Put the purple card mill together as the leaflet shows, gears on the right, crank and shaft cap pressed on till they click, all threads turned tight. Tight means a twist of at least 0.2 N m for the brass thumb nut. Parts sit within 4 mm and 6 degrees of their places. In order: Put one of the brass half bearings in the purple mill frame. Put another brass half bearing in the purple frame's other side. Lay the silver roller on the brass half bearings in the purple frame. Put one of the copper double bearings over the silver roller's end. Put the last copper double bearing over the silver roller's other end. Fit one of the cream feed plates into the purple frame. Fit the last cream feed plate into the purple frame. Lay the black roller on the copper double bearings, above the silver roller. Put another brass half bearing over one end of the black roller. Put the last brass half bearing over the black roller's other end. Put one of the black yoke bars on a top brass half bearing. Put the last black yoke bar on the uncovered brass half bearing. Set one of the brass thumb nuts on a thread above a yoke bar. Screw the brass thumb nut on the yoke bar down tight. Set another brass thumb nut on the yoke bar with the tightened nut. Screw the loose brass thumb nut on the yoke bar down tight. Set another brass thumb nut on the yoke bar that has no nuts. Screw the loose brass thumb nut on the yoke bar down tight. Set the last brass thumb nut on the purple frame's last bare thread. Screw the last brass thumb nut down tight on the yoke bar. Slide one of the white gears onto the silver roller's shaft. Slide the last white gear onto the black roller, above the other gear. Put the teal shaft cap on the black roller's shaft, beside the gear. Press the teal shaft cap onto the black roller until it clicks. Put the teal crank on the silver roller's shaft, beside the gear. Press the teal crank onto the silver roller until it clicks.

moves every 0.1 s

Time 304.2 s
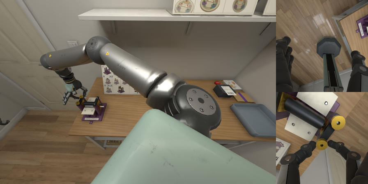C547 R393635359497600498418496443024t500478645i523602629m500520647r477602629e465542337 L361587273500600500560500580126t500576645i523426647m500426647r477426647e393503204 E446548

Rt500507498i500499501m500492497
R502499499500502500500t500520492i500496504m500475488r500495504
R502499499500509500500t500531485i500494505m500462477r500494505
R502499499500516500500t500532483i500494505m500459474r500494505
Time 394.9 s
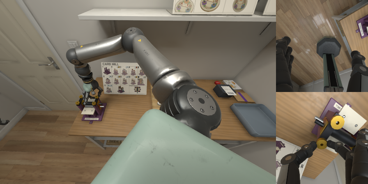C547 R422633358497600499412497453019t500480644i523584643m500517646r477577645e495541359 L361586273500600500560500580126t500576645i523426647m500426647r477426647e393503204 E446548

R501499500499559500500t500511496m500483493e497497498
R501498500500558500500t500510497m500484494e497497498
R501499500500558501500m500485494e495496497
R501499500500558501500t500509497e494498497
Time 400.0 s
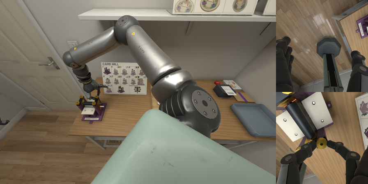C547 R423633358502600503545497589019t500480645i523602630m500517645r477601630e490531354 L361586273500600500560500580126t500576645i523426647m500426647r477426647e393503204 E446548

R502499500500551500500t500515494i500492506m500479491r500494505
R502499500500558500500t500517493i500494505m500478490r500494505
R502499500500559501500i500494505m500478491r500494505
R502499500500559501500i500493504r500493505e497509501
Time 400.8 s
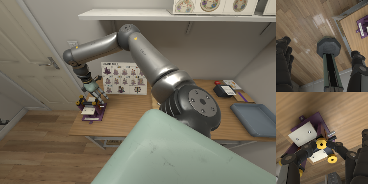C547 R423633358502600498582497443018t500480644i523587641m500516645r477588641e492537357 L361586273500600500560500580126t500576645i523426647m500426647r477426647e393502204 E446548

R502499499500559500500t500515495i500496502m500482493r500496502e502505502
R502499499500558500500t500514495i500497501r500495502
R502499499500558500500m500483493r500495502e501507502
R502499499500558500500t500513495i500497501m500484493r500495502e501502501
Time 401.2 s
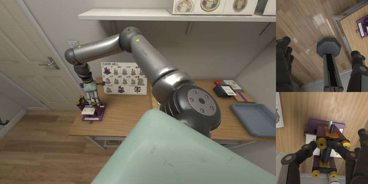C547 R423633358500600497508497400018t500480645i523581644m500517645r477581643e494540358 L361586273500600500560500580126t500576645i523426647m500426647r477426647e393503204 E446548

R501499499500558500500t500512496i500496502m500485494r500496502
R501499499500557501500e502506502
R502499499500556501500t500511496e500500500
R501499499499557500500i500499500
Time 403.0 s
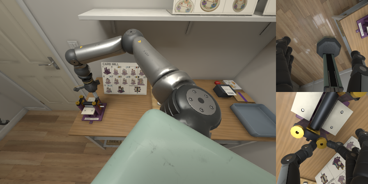C547 R422634358498600502445497584020t500480645i523577645m500517646r477578645e495542359 L361586273500600500560500580126t500576645i523426647m500426647r477426647e393503205 E446548

R501499500500496500500e495496497
R501499499501479500500t500500499m500501499
R500499498501460500500t500500499m500501500
R500499499500452500500t500497499m500504500
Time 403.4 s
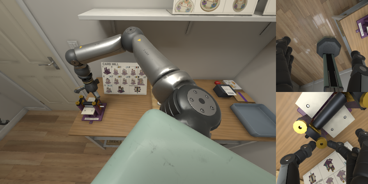C547 R422633358497600502422497563023t500478645i523577645m500519645r477578645e495540359 L361586273500600499560500580126t500576645i523426647m500426647r477426647e393503204 E446548

R501499499500450500500t500496500e497491497
R501499499500450500500
R501499498500449500500i500508496r500508496
R501499498501450500500i500516491m500502500r500515491e494492495
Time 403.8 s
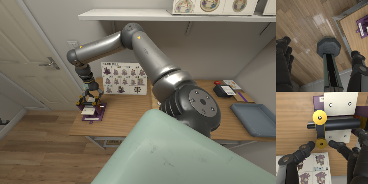C547 R422634358497600499400497492029t500475645i523579644m500522646r477579645e495536358 L361587273500600499560500580126t500576645i523426647m500426647r477426647e393503204 E446548

R501499499501453500500i500517491m500502501r500519488
R501500499500471500500i500513492r500516490
R501502499500490500500i500511492r500512492
Rr500507495
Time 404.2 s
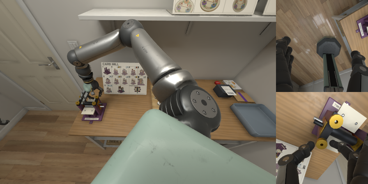C547 R422634358497600498414497449032t500475645i523596635m500524647r477599632e494534357 L361586273500600500560500580126t500576645i523426647m500426647r477426647e393503204 E446548

Ri500504497
Ri500504496
Rr500501499
hold
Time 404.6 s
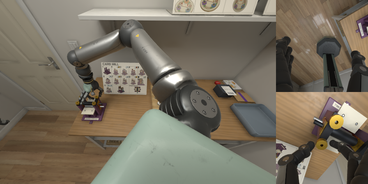C547 R422634358497600498414497449032t500475645i523601631m500524647r477602630e494534357 L361586273500600500560500580126t500576645i523426647m500426647r477426647e393503204 E446548

hold
Rt500503500m500496500
R500499499500499500500t500504500m500495500
Rt500504500m500495500
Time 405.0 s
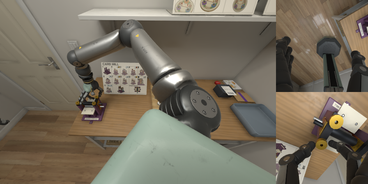C547 R422634358497600498415497448026t500477645i523602629m500521647r477602629e494534357 L361586273500600500560500580126t500576645i523426647m500426647r477426647e393503204 E446548

Rt500504500m500495500
Rt500504500m500495500
Rt500499500m500495500
Rt500505498m500492497
R501500499500502500500t500517493i500496503m500475488r500497503
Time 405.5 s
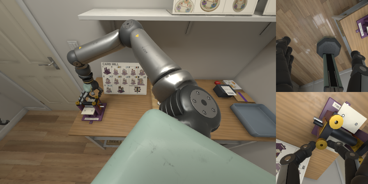C547 R422634358497600498415497448021t500478645i523602629m500517647r477602629e494534357 L361586273500600500560500580126t500576645i523426647m500426647r477426647e393503204 E446548

R501500499500511500500t500528487i500494505m500461476r500494505
R501499499500520500500t500531484i500494505m500458472r500494505
R501499499500524500500i500494505r500494505e497502499
R501499499500523500500i500494505m500458472r500494505
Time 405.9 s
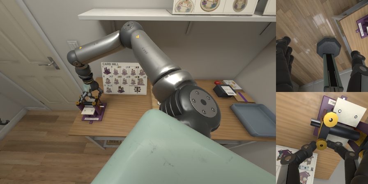C547 R422634358497600499404497471017t500481644i523596634m500516646r477597634e494535357 L361586273500600499560500580126t500576645i523426647m500426647r477426647e393503204 E446548

R501498499500514500500i500493505r500494505
Ri500493504r500494504
Ri500493504r500496503
Ri500493504r500497502
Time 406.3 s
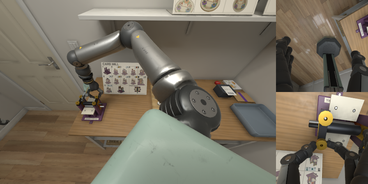C547 R422634358497600499402497483017t500481644i523588640m500516646r477590639e494536357 L361586273500600499560500580126t500576645i523426647m500426647r477426647e393502204 E446548

Ri500493504r500497502
Ri500493504r500499501
Ri500493503r500499501
R501497498
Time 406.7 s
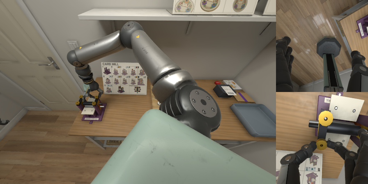C547 R422634358497600499402497482017t500481644i523580644m500516646r477589640e494535357 L361586273500600499560500580126t500576645i523426647m500426647r477426647e393502204 E446548

Rr500500499
hold
Rr500500499
Rr500495503
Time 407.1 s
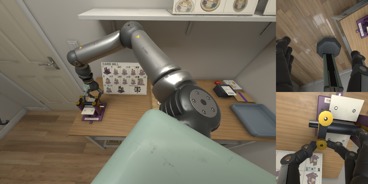C547 R422634358497600499402497482017t500481644i523577645m500516646r477587640e495535357 L361586273500600499560500580126t500576645i523426647m500426647r477426647e393502204 E446548

R501497499500506500500r500493504
R501497499500514500500
R501498499500519500500
R501497499500521500500r500497501
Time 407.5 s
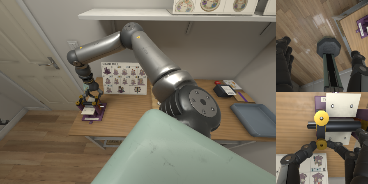C547 R422634358497600500400497499017t500481644i523577645m500516646r477581644e495537358 L361586273500600499560500580126t500576645i523426647m500426647r477426647e393502204 E446548

R501497499501517500500
R501498499501509500500
R501497499500503500500r500498501
hold
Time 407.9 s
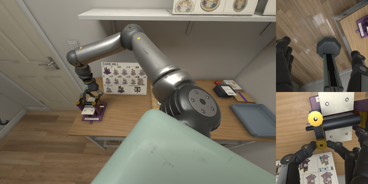C547 R422634358497600501401497514017t500480644i523577645m500516646r477579645e495538358 L361586273500600500560500580126t500576645i523426647m500426647r477426647e393502204 E446548

hold
R501497499500508500500
R501497499500516500500
R501498499500519500500
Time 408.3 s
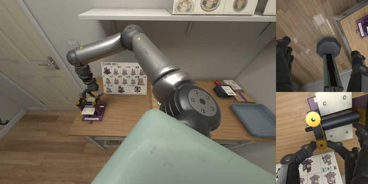C547 R422634358497600501403497525018t500480644i523577645m500516646r477577645e495539358 L361586273500600499560500580126t500576645i523426647m500426647r477426647e393502204 E446548

R501498499500518500500
R501497499500512500500
hold
hold
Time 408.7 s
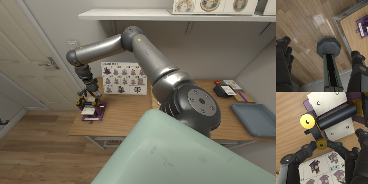C547 R422634358497600501408497540018t500480644i523577645m500516646r477577645e495540359 L361586273500600499560500580126t500576645i523426647m500426647r477426647e393502204 E446548

R501497499500502500500t500523490m500466481
Rt500508497m500487495
Rt500499500m500499500
R501498498m500501500
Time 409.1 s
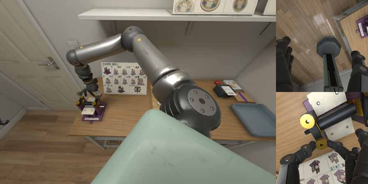C547 R422634358497600501409497541021t500478644i523577645m500518647r477577645e495540359 L361586273500600499560500580126t500576645i523426647m500426647r477426647e393502204 E446548

hold
R501497499t500500499m500500499
R502489502t500497500i500502499m500502499r500502499
R504482508t500493500i500510495m500507499r500509495e501489498
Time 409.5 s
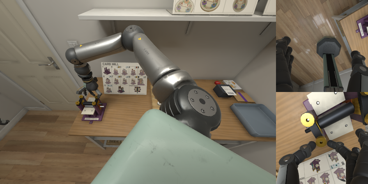C547 R423631359497600501409497542025t500477644i523578645m500519646r477578645e495539359 L361586273500600500560500580126t500576645i523426647m500426647r477426647e393503204 E446548

R511488527t500493501i500514493m500508500r500516491
R519499545501501500500t500495501i500518490r500519488
R530509547500502500500t500499501i500515490m500502501r500516489
R540514538500503500500i500511492r500510492
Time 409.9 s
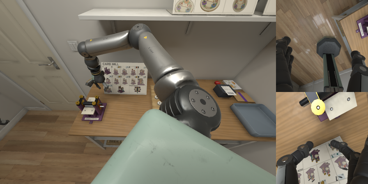C547 R432632377497600501410497544037t500472645i523598633m500526647r477598633e503538361 L361586273500600500560500580126t500576645i523426647m500426647r477426647e393503204 E446548

R549517514r500506495e538506512
R554518490501502500500
R557519479i500503497
R556518478500502500500r500501499
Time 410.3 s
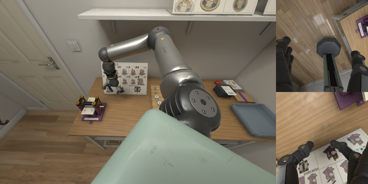C547 R456640374497600502411496546036t500472645i523601631m500526647r477602630e524542366 L361586273500600500560500580126t500576645i523426647m500426647r477426647e393502204 E446548

R556517482499503499500i500502498e547510502
R558516486i500504497
R560514490500502500500
R563513493500502500500i500502498
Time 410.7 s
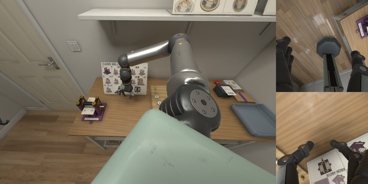C547 R481648368497600502413497549036t500472645i523602629m500526647r477602629e549548365 L361586273500600499560500580126t500576645i523426647m500426647r477426647e393503204 E446548

R563510497500502499500
R562509499500502499500
R561508500
R562508501500502499500
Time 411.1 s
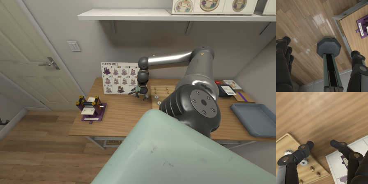C547 R508652369497600501414497551036t500472645i523602629m500526647r477602629e575558355 L361586273500600499560500580126t500576645i523426647m500426647r477426647e392503205 E446548

R562508502500502499500e548511465
R563509502500502499500e543499464
R563508502e537492464
R558507501501502499500e531490466
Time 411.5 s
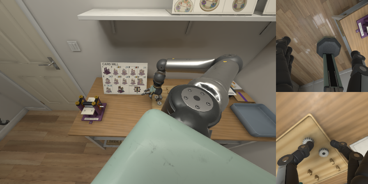C547 R535657370497600501416497554036t500472645i523602629m500526647r477602629e595559338 L361586273500600499560500580126t500576645i523426647m500426647r477426647e392503205 E446548

R546505501
R532503500
R516502500
hold
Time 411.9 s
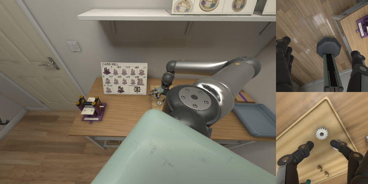C547 R547658370498600502416497555036t500472645i523602629m500526647r477602629e602557329 L360586273500600499560500580126t500576645i523426647m500426647r477426647e392503205 E446548

R500499499
hold
R500499498500501500500
R500499498
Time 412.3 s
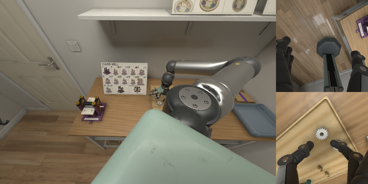C547 R547658370498600501417497555036t500472645i523602629m500526647r477602629e602557328 L361586273500600499560500580126t500576645i523426647m500426647r477426647e392503205 E446548

R500504499500497500500t500497500m500503500
R499512499500490500500t500494500m500506500
R499518500500488500500t500492500m500508500
R500518499500490500500
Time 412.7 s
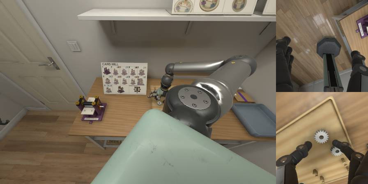C547 R546665370498600501410498544047t500467645i523602629m500532647r477602629e601557331 L360586273500600499560500580126t500576645i523426647m500426647r477426647e392503205 E446548

R500515499500493500500
R500513499
R501512498
R501511498
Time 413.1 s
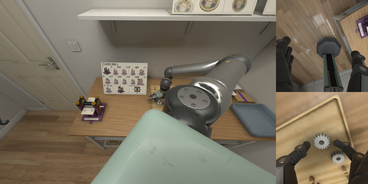C547 R546670370498600500408498540051t500465645i523602629m500534647r477602629e598557334 L360586273500600499560500580126t500576645i523426647m500426647r477426647e392503205 E446548

R501508499
R500503499
hold
hold
hold
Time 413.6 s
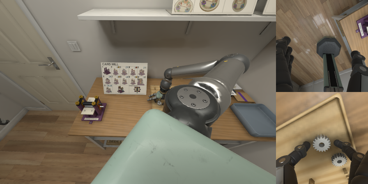C547 R546673370498600501408498540052t500465645i523602629m500534647r477602629e598557335 L360586273500600499560500580126t500576645i523426647m500426647r477426647e392503205 E446548

hold
R500499499
R499500499
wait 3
Rt500504500m500496500
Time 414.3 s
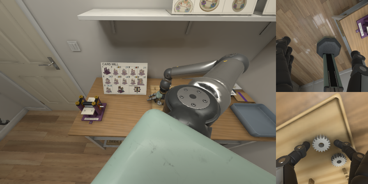C547 R546673370498600501408498540052t500464645i523602629m500534647r477602629e597557335 L360586273500600499560500580126t500576645i523426647m500426647r477426647e392503205 E446548

Rt500505500m500494500e500505499
hold
Rt500506500m500494500
Rt500506500m500494500
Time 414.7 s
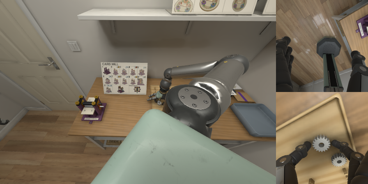C547 R546672370498600501408498540044t500467645i523602629m500528647r477602629e598558335 L361586273500600499560500580126t500576645i523426647m500426647r477426647e392503205 E446548

Rm500494500
Rt500506500m500494500
Rt500506500m500494500
Rt500506500m500494500
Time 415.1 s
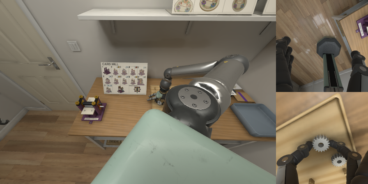C547 R546672370498600500408498540033t500471645i523602629m500522647r477602629e598558335 L360586273500600499560500580126t500576645i523426647m500426647r477426647e392503205 E446548

Rt500502499m500497499
Rt500509497i500497502m500487495r500498502
Rt500516495i500494505m500477490r500496503
Rt500521493i500494505m500471487r500494505
Ri500494505m500472487r500494505
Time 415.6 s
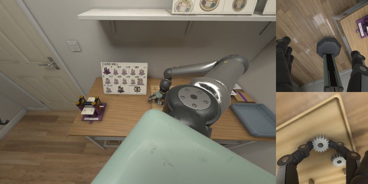C547 R546672370498600500408498540029t500473645i523598633m500519646r477599632e598558335 L360586273500600499560500580126t500576645i523426647m500426647r477426647e392503205 E446548

Ri500494505r500494505
R500497499t500520493i500493505r500493505
R500488499i500493504r500493504
R497479498500501501500i500493504r500493504
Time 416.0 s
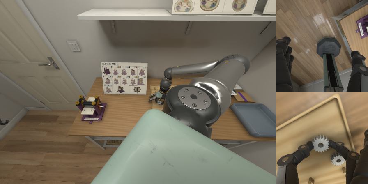C547 R546670370498600501408498540028t500473645i523590639m500519646r477591638e599558334 L360586273500600499560500580126t500576645i523426647m500426647r477426647e392503205 E446548

R484479496495505505500i500493504r500493504
R469484493490510510500i500493504r500494503
R454492492485514514500i500493504r500494503
R445498491482516516500i500494503r500495503
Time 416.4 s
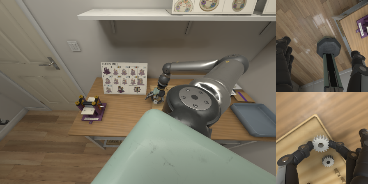C547 R533664368483598488415492553028t500473645i523582643m500519646r477583642e596558336 L360586273500600500560500580126t500576645i523426647m500426647r477426647e392503205 E446548

R442501490481517517500
R442501489481518518500i500497501r500497502
R442500488482519519500r500496502
R442499487482519519500e482500517
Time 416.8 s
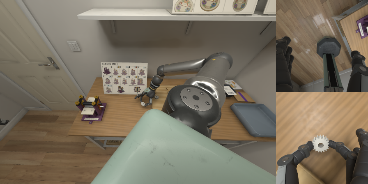C547 R507664363454584470435491576028t500473645i523578645m500519646r477580644e589560344 L361586273500600499560500580126t500576645i523426647m500426647r477426647e392503204 E446548

R443498488481519519500e478498519
R442497488482519520500e476502519
R444493487486518522500
R445487487490519524500
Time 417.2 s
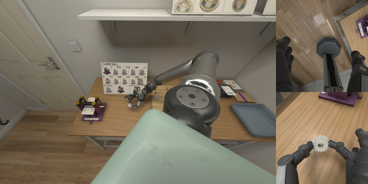C547 R481663359425558468459498591028t500473645i523578645m500519646r477578645e579561352 L361587273500600499560500580126t500576645i523426647m500426647r477426647e392503205 E446548

R447483487492520525500e473517514
R447481485493520525500e468529514
R444487484494521527500
R445495486495521527500
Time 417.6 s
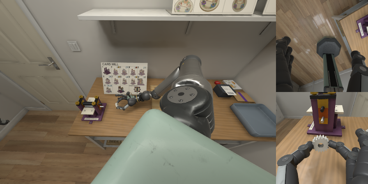C547 R456656354404524488487498599028t500473645i523578645m500519646r477578645e565572359 L361586273500600500560500580126t500576645i523426647m500426647r477426647e392503205 E446548

R455501489497517521500
R469504491499512515500
R484502494500508509500
hold
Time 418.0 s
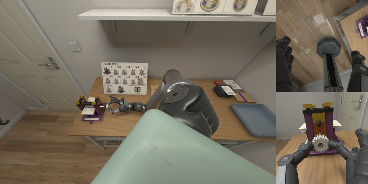C547 R442656351400501505505500600028t500473645i523578645m500519646r477578645e550592357 L361587273500600499560500580126t500576645i523426647m500426647r477426647e393503204 E446548

R501499499
hold
hold
hold
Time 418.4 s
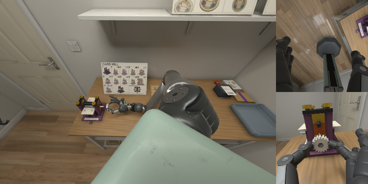C547 R441656351400500506506500600028t500473645i523578645m500519646r477578645e549592357 L361586273500600499560500580126t500576645i523426647m500426647r477426647e392503205 E446548

R490501498500499499500
R482503498500498499500
R486501498
R496500499
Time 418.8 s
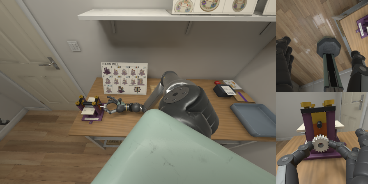C547 R436657351400501504504500600028t500473645i523578645m500519646r477578645e547594357 L361586273500600499560500580126t500576645i523426647m500426647r477426647e393503205 E446548

hold
hold
hold
hold
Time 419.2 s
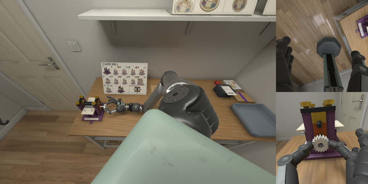C547 R436657351400501504504500600028t500473645i523578645m500519646r477578645e547593357 L361586273500600499560500580126t500576645i523426647m500426647r477426647e392503205 E446548

R498499498
R495499498500499501500
R494498499
R495499499
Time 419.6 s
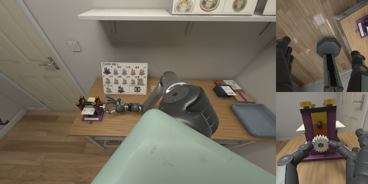C547 R435657351400500503503501600028t500473645i523578645m500519646r477578645e546594357 L361586273500600499560500580126t500576645i523426647m500426647r477426647e393503205 E446548

R497499499
hold
hold
R493499499e491501501
